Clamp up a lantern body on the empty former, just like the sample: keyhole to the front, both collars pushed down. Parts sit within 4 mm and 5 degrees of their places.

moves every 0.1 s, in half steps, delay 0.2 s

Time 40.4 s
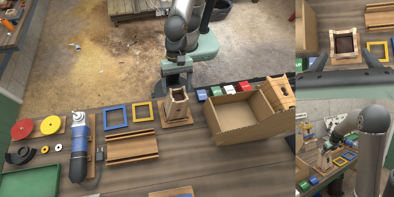C561 R525632334507587451401500484087e549544439

R434490501503526482500
R429510492503530482500
R429522488503530482500
R430526487503530482500
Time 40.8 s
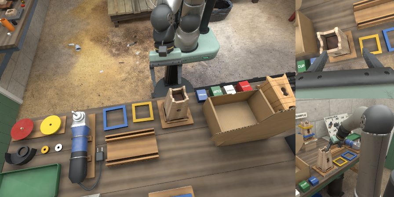C561 R511629335509587452401512503087e548545436

R430528487503530482500
R431530489504530479460
R431534489504532479460
R436538488503532482460
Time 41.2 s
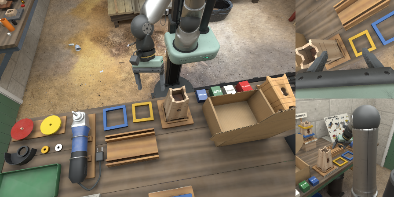C561 R496635332512587452407526526086e545548421

R438540489503530482460
R438542489503530482460
R438546489503532482484
R441546490503532482500
